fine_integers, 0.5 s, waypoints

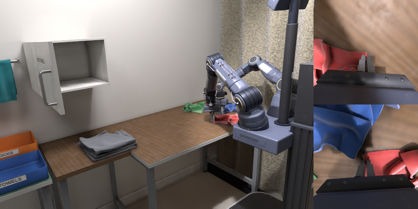R 556 -174 19, -9 -3 -100, -95 -30 10, 7. L 489 0 19, -8 -7 -99, 80 59 -10, 4. Base. Camera -675 1281 665, 80 -54 -28, -57 -82 -6
55631,-17361,1901,24721,-18050,-910,662,48937,47,1888,-13924,-27678,1450,360,0,0,0

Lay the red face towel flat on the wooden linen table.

55541,-17414,4162,25037,-18059,-712,148,48734,175,4163,-15208,-27200,967,0,13,-18,0
